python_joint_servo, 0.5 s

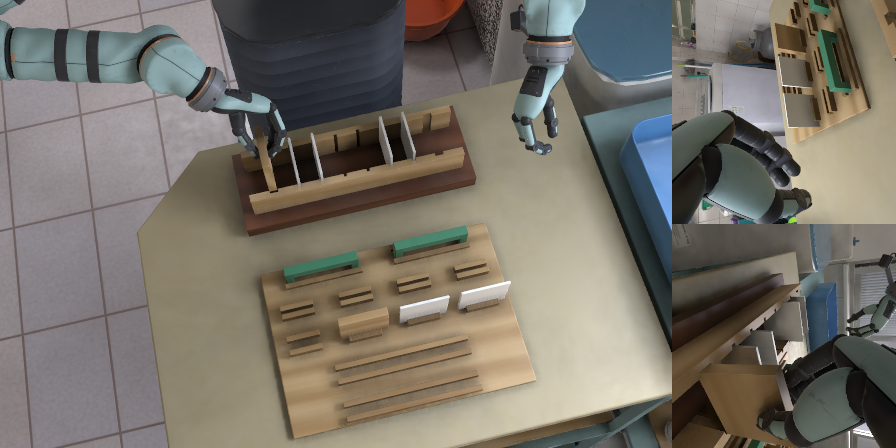R joints 50 76 -69 143 43 -42 4, 363 -130 131, 58 4 -82, -5 100 1, 7, tips 13 28 104, 18 48 106, 4 48 105. L joints 63 86 -72 133 47 -56 42, 464 263 167, 41 34 -85, -64 77 0, 12, tips 13 -27 105, 17 -51 105, 4 -52 105. Torso joints 255. Base. Camera 974 -102 1232, -39 4 -92, 22 97 -5
right.servo_j([0.873, 1.321, -1.199, 2.489, 0.751, -0.737, 0.078])
right.gripper.move(0.007)
right.move_thumb(0.013, 0.028, 0.104)
right.move_index(0.018, 0.048, 0.106)
right.move_middle(0.004, 0.048, 0.105)
left.servo_j([1.093, 1.507, -1.257, 2.319, 0.818, -0.971, 0.735])
left.gripper.move(0.012)
left.move_thumb(0.013, -0.027, 0.105)
left.move_index(0.017, -0.051, 0.105)
left.move_middle(0.004, -0.052, 0.105)
torso.move(0.255)
base.move(0.000, 0.000, 0.000)

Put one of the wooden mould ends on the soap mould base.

right.servo_j([0.941, 1.313, -1.252, 2.422, 0.881, -0.681, 0.010])
right.gripper.move(0.000)
right.move_thumb(0.013, 0.044, 0.099)
right.move_index(0.017, 0.041, 0.103)
right.move_middle(0.004, 0.042, 0.102)
left.gripper.move(0.013)
left.move_thumb(0.012, -0.027, 0.105)
